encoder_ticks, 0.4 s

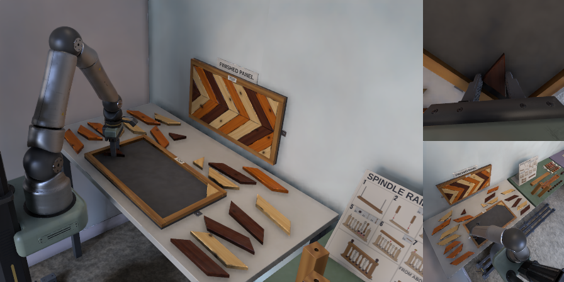R joints -31 23 -4 125 3 32 71, 399 185 17, 0 0 -100, -72 -69 0, 43. Torso joints 451. Base. Camera -322 -1102 888, 62 62 -49, 73 -68 6
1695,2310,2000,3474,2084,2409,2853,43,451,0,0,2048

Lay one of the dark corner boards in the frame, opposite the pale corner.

1695,2310,1999,3474,2084,2409,2853,57,451,0,0,2048
